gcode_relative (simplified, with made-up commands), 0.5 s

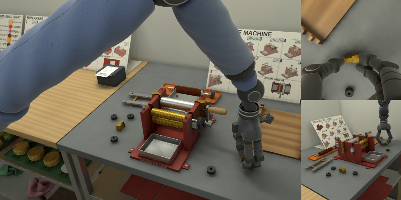R 230 -966 34, 0 0 -100, -100 -10 0, 29, tips 0 -26 176, 15 28 178, -15 23 177. Base. Camera -506 -666 760, 85 -1 -52, -7 -99 -11

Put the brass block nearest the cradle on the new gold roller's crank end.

G91 G1 X1.6 Y0.4 Z37.8 A0.0 B0.0 C0.0 S12.4
M100 (thumb) 0.0 1.3 -0.2
M100 (index) 0.0 -2.3 -0.6
